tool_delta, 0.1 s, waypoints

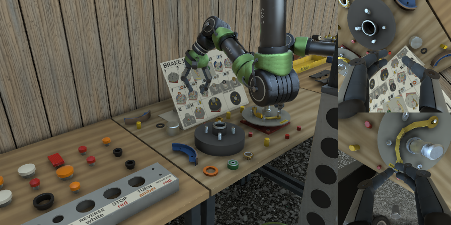R 420 505 1103, -3 100 -3, 21 4 98, 3, tips 0 -11 146, 12 9 147, -12 9 147. L 88 415 1087, 0 100 0, -96 0 27, 30, tips 0 24 145, 12 -23 147, -12 -23 147. Base. Camera 618, -2 43 90, 100 5 0

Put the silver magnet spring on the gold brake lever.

R493511511499500502497t500504499i500497500m500497499 L500501500500499501501t500499500i500500500m500500500 B500501500
